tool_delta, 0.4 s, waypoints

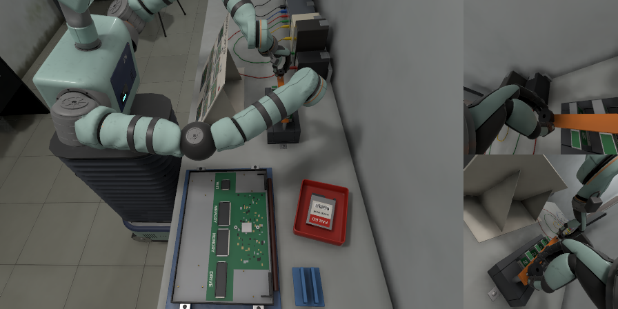R 111 619 596, 0 100 1, -14 0 99, 20, tips 12 22 104, 20 55 105, 5 55 105. L 117 616 789, 0 100 0, -79 0 -62, 21, tips 13 -21 104, 20 -54 106, 6 -55 105. Base. Camera 743, -8 81 58, 100 9 0

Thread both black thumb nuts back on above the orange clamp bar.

R500500500500500500485t501511497i499493498m500497499 L500500502500500500485t501489497i499507498m500504498 B500500500
